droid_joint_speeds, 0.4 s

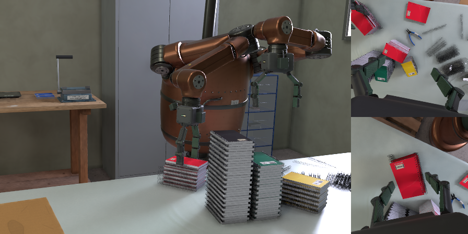R joints 130 -14 140 126 87 64 63, 532 -313 100, 3 -4 -100, -61 79 -5, 100. L joints 107 35 -69 90 97 -94 69, 641 -40 284, 14 -4 -99, 16 99 -2, 138. Torso joints 307. Camera 1805 -921 540, -90 39 -21, 39 92 3

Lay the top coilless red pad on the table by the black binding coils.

[0.14, 0.12, -0.10, 0.01, -0.17, 0.16, -0.36, 0.26, -0.04, -0.04, -0.03, 0.07, -0.11, 0.09, -0.01, 0.00, 0.000]
